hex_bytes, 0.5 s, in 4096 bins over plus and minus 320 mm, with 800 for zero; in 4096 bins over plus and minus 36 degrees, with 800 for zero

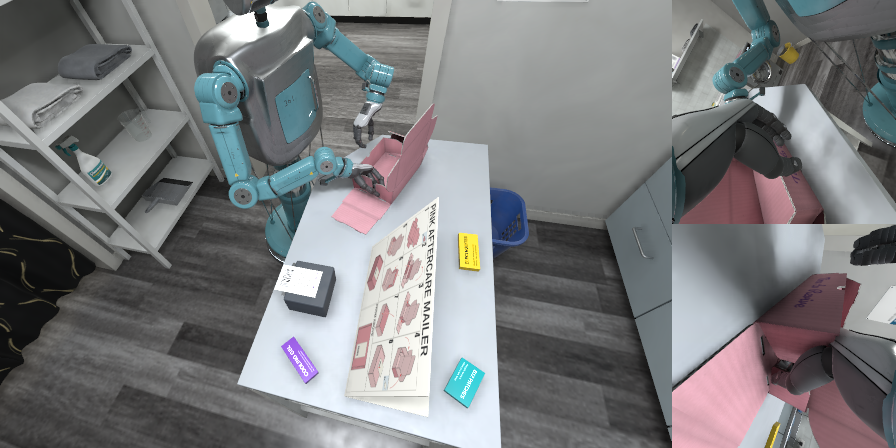R 85 813 722, 59 61 -53, 61 10 79, 0, tips 14 37 124, 20 50 125, 2 48 124. L 54 753 923, 13 98 -12, 68 0 73, 32, tips 15 -23 124, 21 -70 126, 4 -70 126. Base. Camera 833, -6 81 59, 100 8 0

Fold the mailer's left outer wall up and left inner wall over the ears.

800800800800800800FF680080080080080080080080080082287A752800800800AAA800800800800800800800800800800800800
